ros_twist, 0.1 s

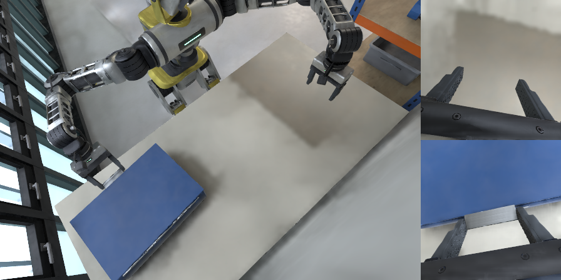R 269 -519 121, 50 5 -86, 11 -99 1, 80. L 531 220 181, -1 0 -100, -100 -1 1, 85. Base. Camera 724 -338 883, -39 19 -90, 63 77 -11

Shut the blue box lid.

right_twist: {linear: {x: -0.002, y: -0.001, z: -0.028}, angular: {x: -0.01, y: 0.03, z: 0.00}}
right_gripper: {position: 0.074}
left_twist: {linear: {x: 0.000, y: 0.000, z: 0.000}, angular: {x: 0.00, y: 0.00, z: 0.00}}
left_gripper: {position: 0.085}
cmd_vel: {linear: {x: 0.000, y: 0.000}, angular: {z: 0.00}}
